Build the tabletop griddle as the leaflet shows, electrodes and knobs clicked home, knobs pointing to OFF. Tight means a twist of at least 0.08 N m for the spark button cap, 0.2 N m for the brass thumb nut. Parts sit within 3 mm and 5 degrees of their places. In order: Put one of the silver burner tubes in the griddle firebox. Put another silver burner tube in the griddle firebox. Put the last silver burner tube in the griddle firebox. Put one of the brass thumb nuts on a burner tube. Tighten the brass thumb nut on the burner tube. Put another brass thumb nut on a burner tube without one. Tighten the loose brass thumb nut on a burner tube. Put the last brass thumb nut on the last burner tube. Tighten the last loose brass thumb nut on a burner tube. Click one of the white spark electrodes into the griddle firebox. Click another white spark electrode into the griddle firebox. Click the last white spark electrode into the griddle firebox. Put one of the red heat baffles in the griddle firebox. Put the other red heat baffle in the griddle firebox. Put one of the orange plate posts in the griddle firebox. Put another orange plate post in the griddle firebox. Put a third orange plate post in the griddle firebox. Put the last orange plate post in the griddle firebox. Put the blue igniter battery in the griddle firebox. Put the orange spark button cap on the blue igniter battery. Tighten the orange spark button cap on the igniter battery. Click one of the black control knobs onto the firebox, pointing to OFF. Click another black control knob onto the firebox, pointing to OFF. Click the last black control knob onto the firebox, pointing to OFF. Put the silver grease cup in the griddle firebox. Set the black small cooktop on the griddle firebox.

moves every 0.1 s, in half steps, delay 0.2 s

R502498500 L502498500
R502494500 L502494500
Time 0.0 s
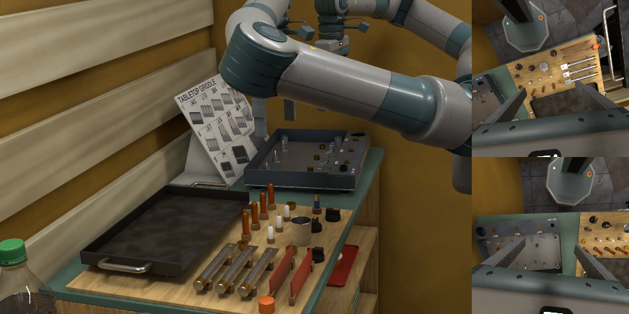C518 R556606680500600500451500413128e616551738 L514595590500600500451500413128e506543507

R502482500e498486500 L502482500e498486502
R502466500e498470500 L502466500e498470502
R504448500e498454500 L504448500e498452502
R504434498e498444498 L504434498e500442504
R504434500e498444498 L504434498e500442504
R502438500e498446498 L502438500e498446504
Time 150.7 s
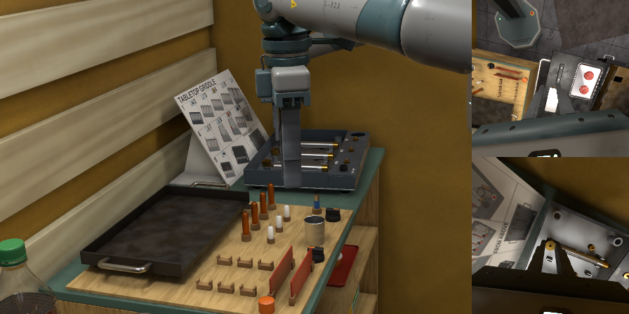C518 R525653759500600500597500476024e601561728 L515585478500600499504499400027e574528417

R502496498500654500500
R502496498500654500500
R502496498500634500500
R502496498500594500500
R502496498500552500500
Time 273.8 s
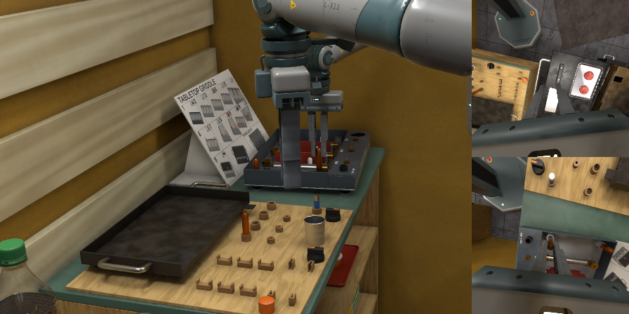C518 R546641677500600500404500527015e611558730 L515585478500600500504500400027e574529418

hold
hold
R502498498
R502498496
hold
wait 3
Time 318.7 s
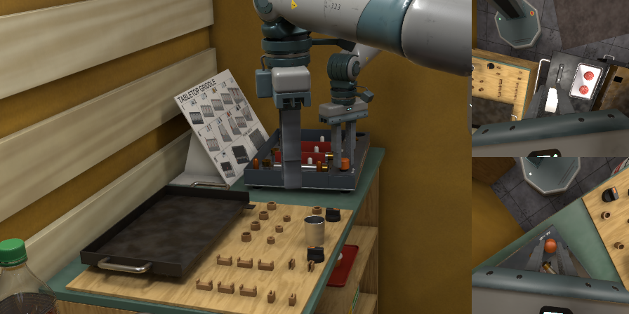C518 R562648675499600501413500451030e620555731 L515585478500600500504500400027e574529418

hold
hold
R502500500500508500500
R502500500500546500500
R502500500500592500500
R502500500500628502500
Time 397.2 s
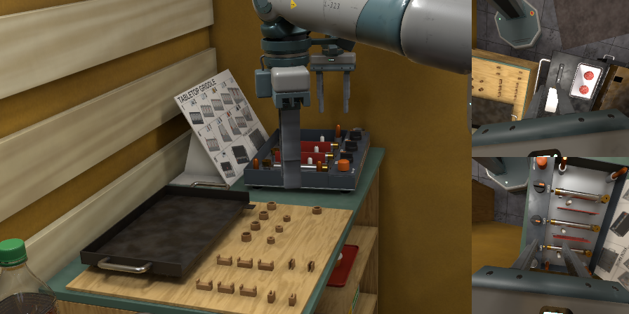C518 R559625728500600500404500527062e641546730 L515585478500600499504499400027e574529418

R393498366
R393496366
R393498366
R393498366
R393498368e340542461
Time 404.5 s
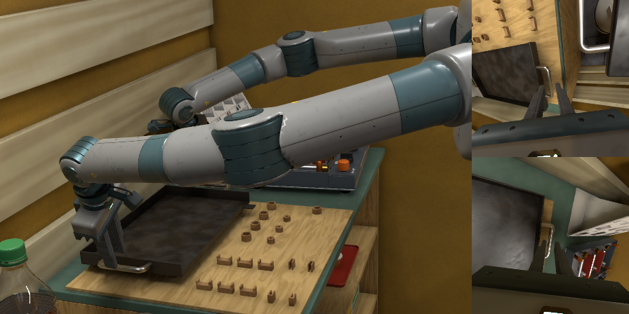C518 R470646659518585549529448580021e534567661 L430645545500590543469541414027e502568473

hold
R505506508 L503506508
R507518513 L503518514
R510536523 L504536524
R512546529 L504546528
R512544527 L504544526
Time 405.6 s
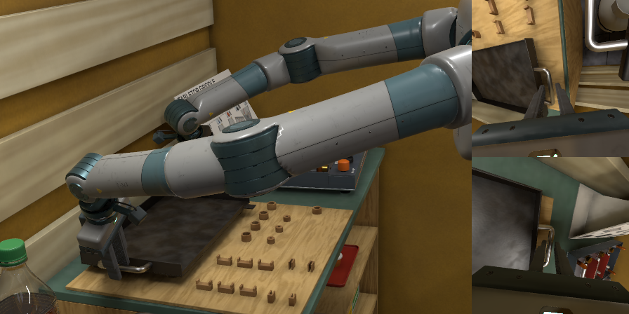C518 R472654664518585549529448580021e536572664 L430655550500590543468541415027e502574478

R504500502500500500479 L502498502500500500472
hold
R504498502
hold
R504494502 L504494502
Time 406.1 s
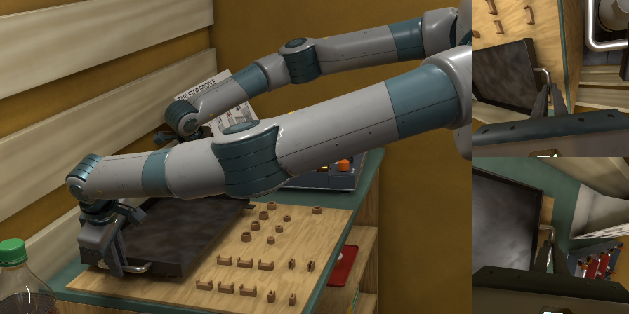C518 R472655664518585549529448580012e536572663 L430655550500590544468541415012e502574478

R504484502 L504484502
R504468504 L504468502
R504434504 L504436502e492464501
R506400504 L506400502
R517374507 L516370505
R533362509 L533358507
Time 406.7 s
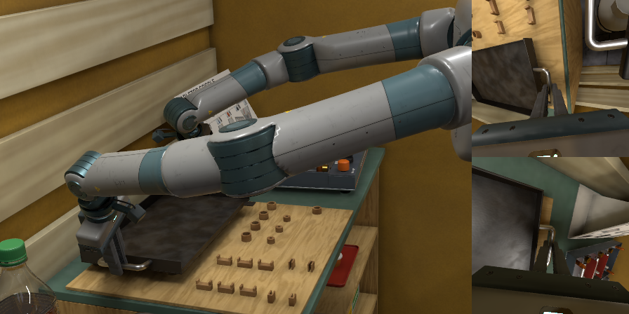C518 R472650665519585549528448581012e536568666 L429650551501590543468541415012e502570477

R560386521e523414558 L562382521
R587416535 L589414535
R610452547 L612450545
R621472552e560450593 L624472550e511482467
R623482556e566460591 L627480554e508484477
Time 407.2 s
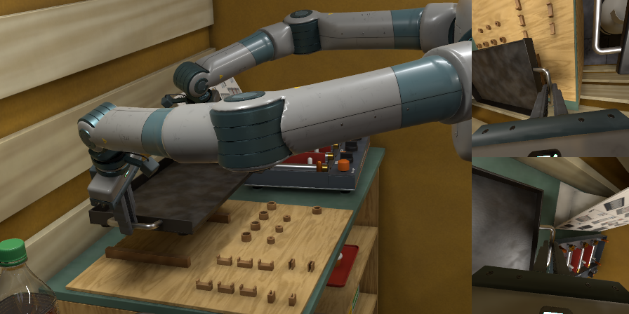C518 R483631669517585549528448581012e543554681 L441632555499590543468540414012e504560467

R621486560502502500500e569468587 L627484556500498500500e507486483
R616488567e575480584 L623486562e500492502
R607488578502500500500e579488582 L616486573502498498500e493492517
R598488590e583492580 L607486586502498498500e483492536
R588488599e586494575 L600486594502498498500e478492552
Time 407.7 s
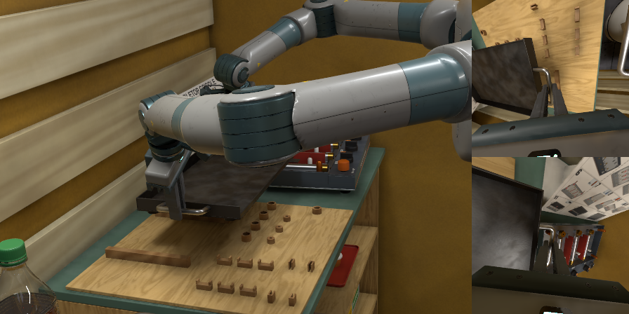C518 R506631681516586549528448581012e558548700 L465631567498591542469540414012e506557463

R581490606502502500500e588496569 L590488601e474494572
R573488610502502500500e590496565 L583488606502498500500e469496583
R567488613502502500500e589496559 L577488608e467498593
R562488615e589498553 L571488611502498500500e470498601
R558488618502502500500e586500547 L565488613e471500611
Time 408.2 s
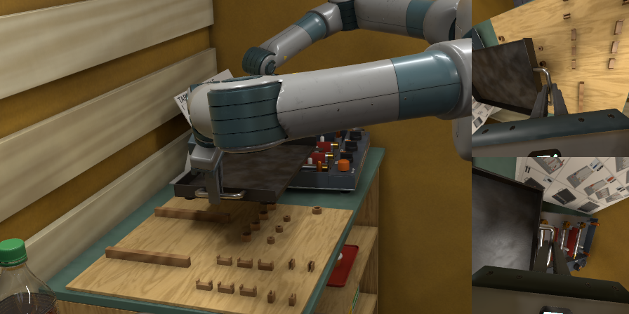C518 R521631702516586549526449582012e578547716 L482631587498590543471540413012e501555475

R552488620504500502500e579500540 L562486615e473500615
R548486623e579500536 L558486616502498500500e479502618
R546486623504500502500e575502530 L556486616e486502626
R546486621e573512528 L556488616502498500500e488504625
R546488621e570514524 L556488616e494504629
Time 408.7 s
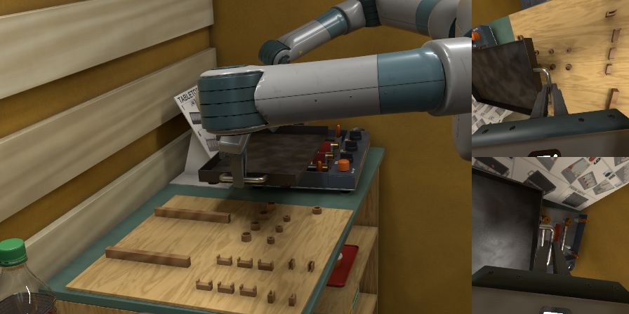C518 R530631724515586549524449582012e593547723 L493631609498590543472540413012e497555493

R544486623504502502500e564514519 L556488616502498500500e505500630
R546488623504502502500e557512515 L554486616e508502628
R546486623e553506514 L554486616502498500500e513506631
R546486621504502502500e549506510 L554488616e521506633
R546484621504502502500e539504509 L554488616e524506628
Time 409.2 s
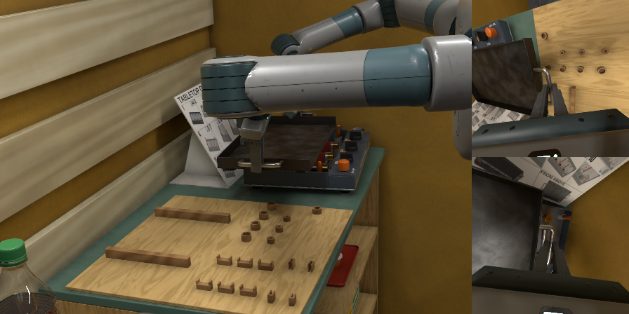C518 R540631752515586549523449583012e612549729 L505631635497590543474540412012e496556522

R546486621e535504507 L554488616e530506628
R546490619504502502500e524506504 L551490614502498500500e538510625
R545494615e520510502 L549494608e544510623
R540500599e510510501 L542502595e543520609
R535506579e500512500 L534508575e539522589
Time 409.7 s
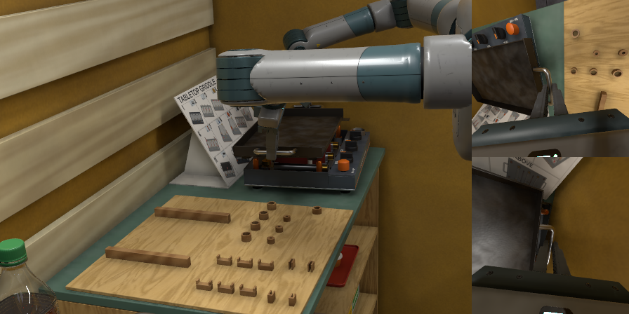C518 R548632774514586549522449583012e620550731 L514632657497590542475540412012e501557542

R522510550e490510501 L524512546e527516556
R512508525e484512499 L512510521
R507506517e486510499 L509502513504500500500
Re486508499 L509500513
hold
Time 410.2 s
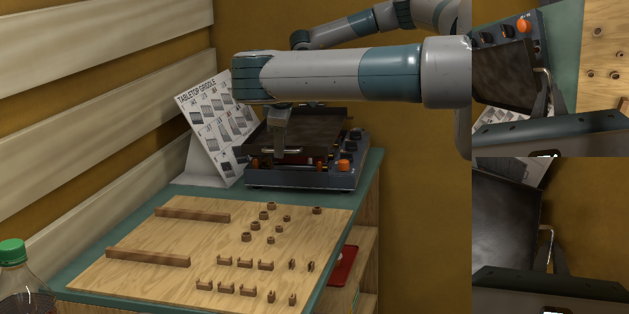C518 R552634784515586549522449583012e622552731 L518636668496590543475540412012e507560557

hold
hold
R509502517
R512504521 L511488517
R514504525 L512490523
R515506531 L514490527
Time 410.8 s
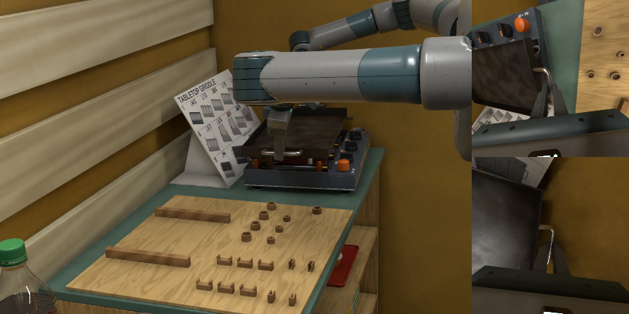C518 R552634785515586549522449583012e622552731 L518637668496591542475539412012e508560558

R517506535 L517492531
R517508539 L519492535
R517510539 L519494535
R504496504500500500500 L504490504500500500500 B500500500
hold
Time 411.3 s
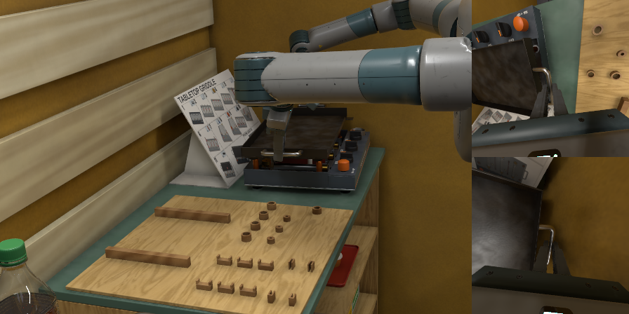C518 R552634785515586548523450583012e621552731 L518637668495591541475538411012e508561560

L504488504
hold
hold
hold
R507486509 L509474507
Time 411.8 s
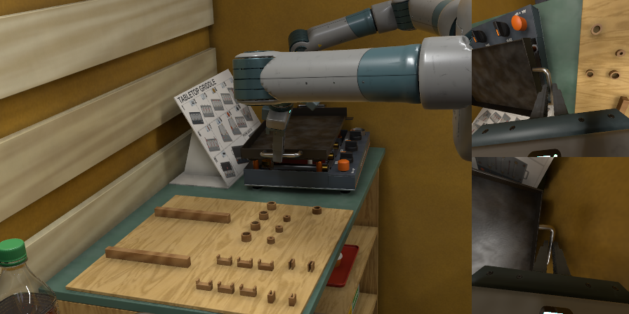C518 R552634784515587547522451584012e621552731 L517638668495592539474537411012e508560559

R507476509 L511464509
R510474519 L516464519
R514474527 L522472526
R512474529 L522478528
R512474529 L522482526
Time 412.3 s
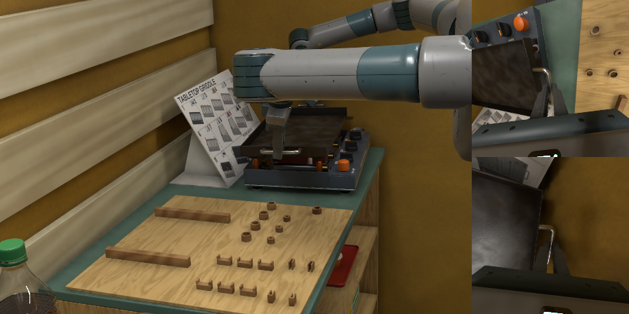C518 R552634785515588544523453586012e622552731 L517635668495592538474536410012e508559559

hold
hold
hold
R510476527 L520486524
R513478531 L522488528
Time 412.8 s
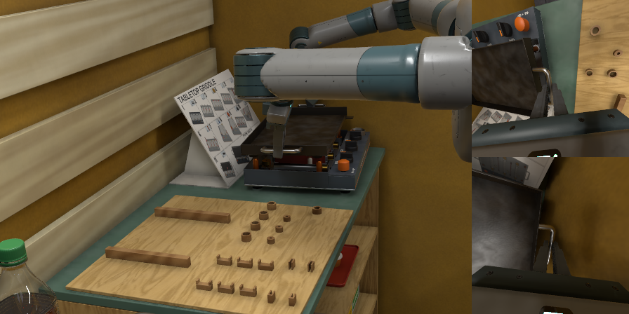C518 R552634785514589543523455586012e622552731 L518635668495592538474535410012e509559560

R513480537 L523490534
R515482541 L525492538
R518484545 L525494542
R516488545 L527496542
R516494545 L525498540
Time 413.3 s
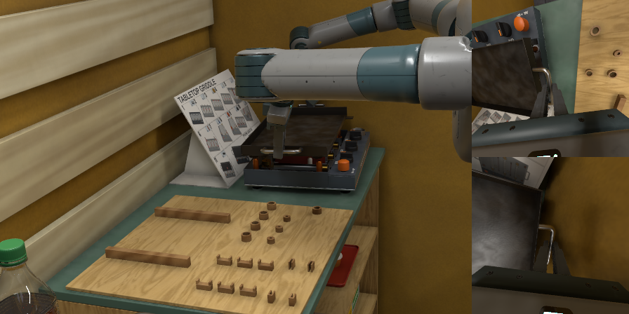C518 R552634785514589542523455587011e622552731 L518636668494593537475535410012e510559562

R506496505498500500500 L506492505498500500500 B500500500
hold
hold
L507488507502500500500
hold
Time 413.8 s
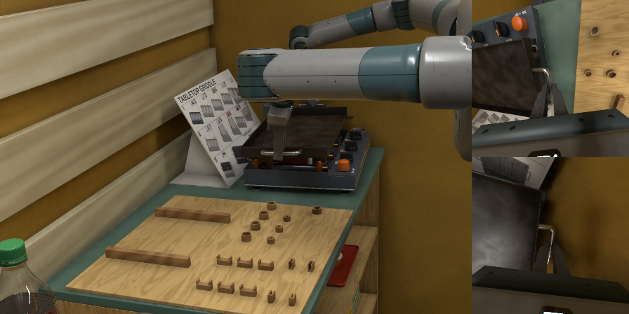C518 R551634784515591540523458588012e621552731 L517637668494594535474532409012e510559562

hold
R509496511 L511484511
R509486511 L511474511
R509476513 L511464513
R512474523506500502500 L516464521
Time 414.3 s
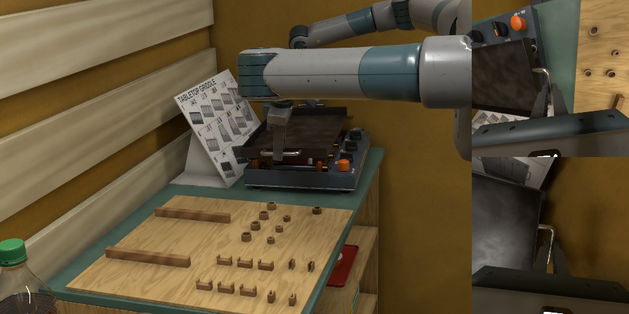C518 R551634784515591540523458588012e621552731 L518637668494594535474532409012e510559562

R517476531 L520472528
R517476531 L523480530
R515476531
hold
hold
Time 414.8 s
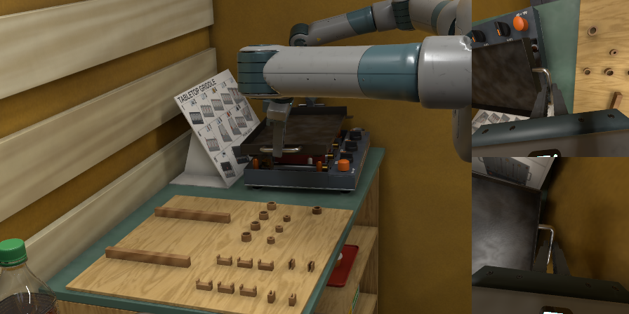C518 R552634784514592537524461589012e622552731 L517634668493594533474531408012e511558563

hold
R512478529 L520486526
R515480533 L523488530
R515484537 L525492534
R517486541 L529494538
R518490543 L529496540
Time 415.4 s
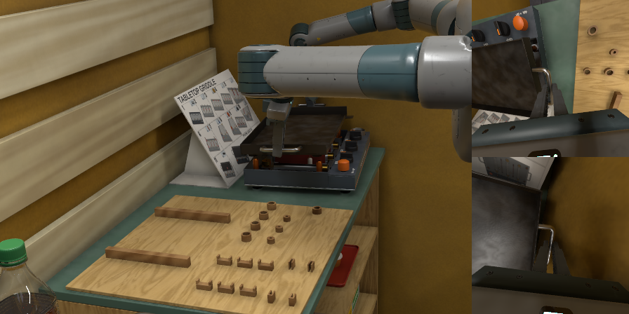C518 R552634785514592536524461589011e622552731 L517635668493594533474530408012e511558564

R518494543 L529498540
R516500543 L525500540
R515504541 L525502538
R506496505498500500500 L507488507498500500500 B500500500
hold
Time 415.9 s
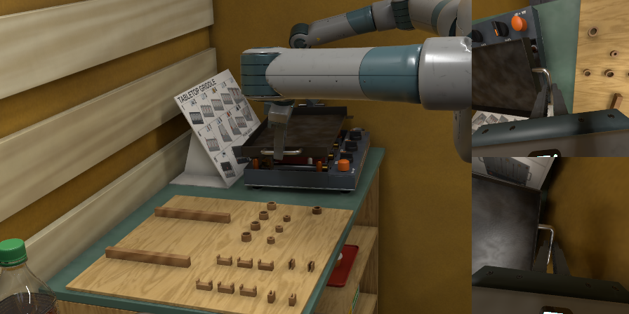C518 R552634785514592537523461589011e621553731 L518637668493594533475530408012e512560565

R504496506
R507498507502500502500
hold
R509498511
R509492513 L509480513
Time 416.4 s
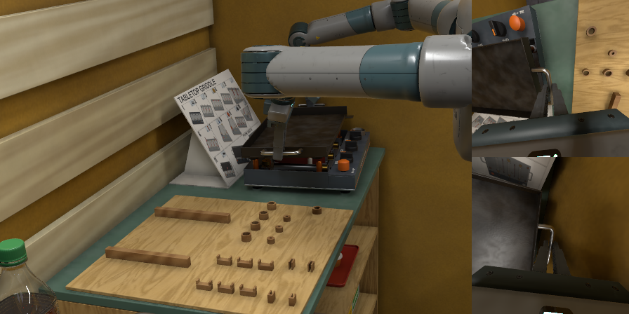C518 R551634784514593534523464590012e621552731 L518637668492595530474527407012e512559565

R509480513 L509468513
R510476519 L511464517
R512476527 L518468525
R513478531 L520478528
L522482528
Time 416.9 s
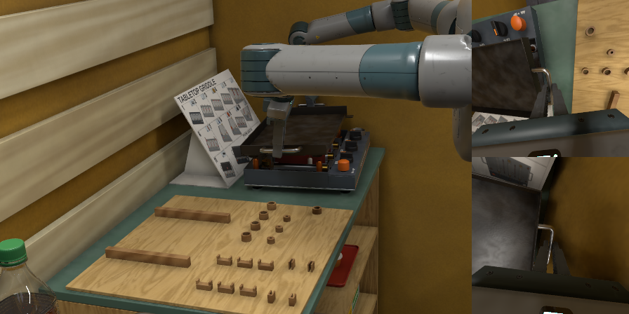C518 R551634784514593533524465590012e621552731 L517634668492595529474526407012e512557565

R510478529
hold
hold
R505480514 L513486511
R500480498 L508488497
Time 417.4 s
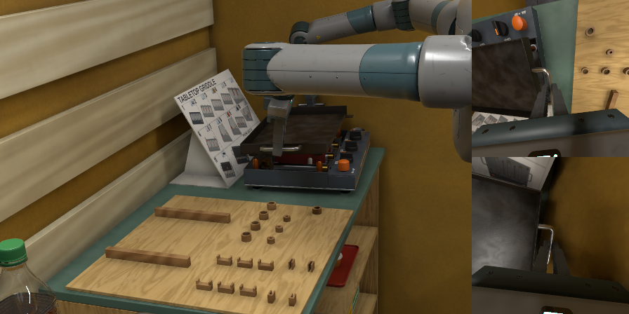C518 R551633784513593534524464590012e622553731 L517634668491595529474526407012e513557566

R495482482 L499490482
R491482469 L493490466e474498454
R490482457 L488490457
R488482449 L484488449
R486482453 L484488453
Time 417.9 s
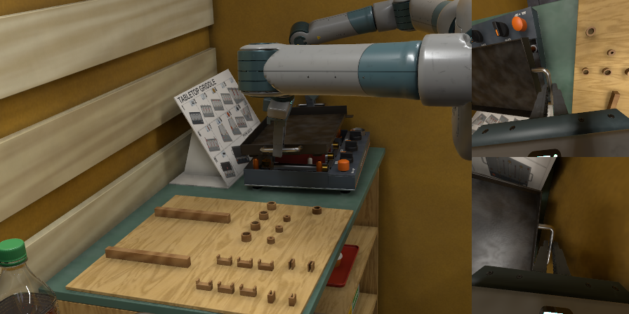C518 R552634783514593535524463590012e623552731 L517635667493595531474529408012e509557561

R487482463 L485488463
R492486477 L492488477
hold
hold
L502488494
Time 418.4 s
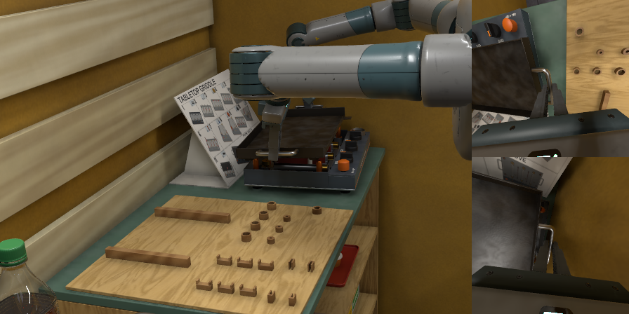C518 R548633777514593535523462590012e621552731 L514635660493594532474529408012e506557555

hold
hold
R500484494 L501488492
R502486500 L504488498
R504488504 L506490504
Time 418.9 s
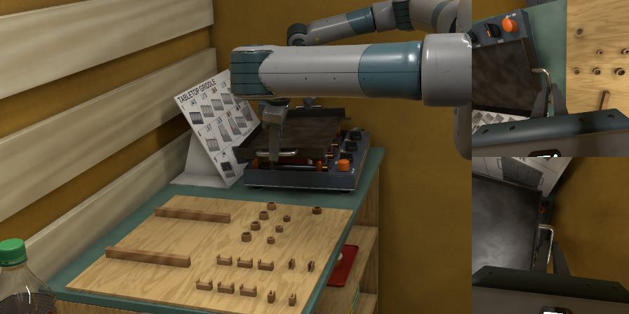C518 R549633777514593535523463590012e621552731 L514635661493595532474529408012e506557555

R507490507 L506490505
R507490507 L509492507
R507490507 L508492505
R506490505 L508492505
R506490505 L506492505
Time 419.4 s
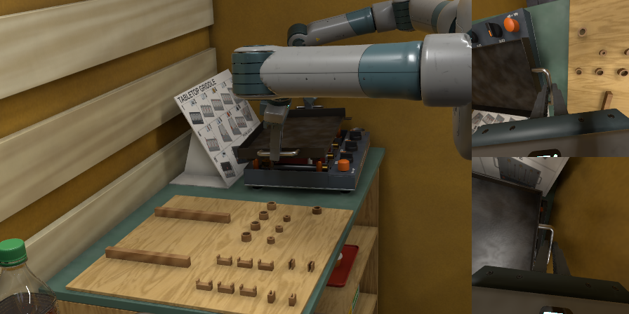C518 R550634779514593535523463590012e621552731 L516635663493595532474529408012e508558557

R506492505 L506494505
R504492506 L506494505
R504494506 L508496503
R504494504 L506496504
R504496502 L506496502
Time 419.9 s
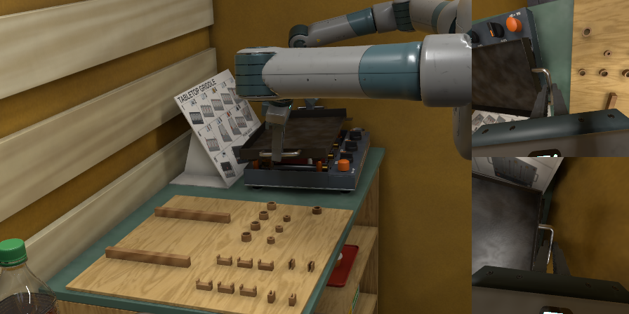C518 R551635782514593535523463590012e622553731 L517637665493595532474529408012e509559560

R502496500 L504498500
R502498498 L504500496
R502500496 L502504496
R502502496 L502508494
R502504494 L502510494
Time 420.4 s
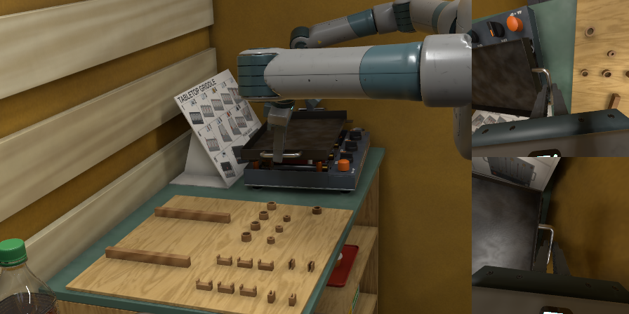C518 R551637783513593535523463590012e622553731 L517638666492594532474529408012e510560561

R502488494500500500500 L502488496500500500500
L502490494500498500500
hold
R502484494
R502484494502500500500
